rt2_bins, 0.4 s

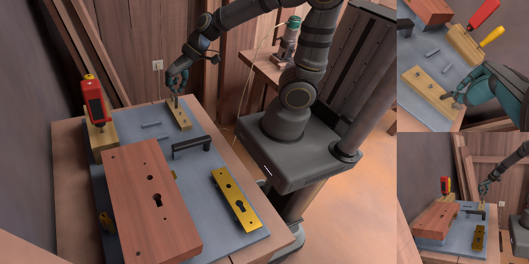R 356 -205 953, 0 1 -100, 100 3 0, 0, tips 13 29 103, 14 44 102, 5 37 61. Base. Camera 590 432 1420, -33 -64 -69, -92 40 7

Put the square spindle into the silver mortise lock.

0 128 128 127 127 128 128 223 128 128 128 128 128 128 128 128 128 128 128 128
